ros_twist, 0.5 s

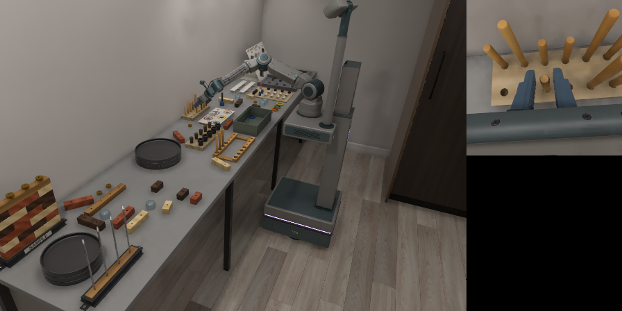R 806 155 85, 71 -1 -71, -1 -100 0, 22. Base. Camera -290 2146 980, 33 -80 -50, -92 -39 3

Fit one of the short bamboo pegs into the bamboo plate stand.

twist: {linear: {x: 0.008, y: 0.001, z: -0.022}, angular: {x: 0.00, y: 0.00, z: 0.00}}
gripper: {position: 0.000}
cmd_vel: {linear: {x: 0.000, y: 0.000}, angular: {z: 0.000}}
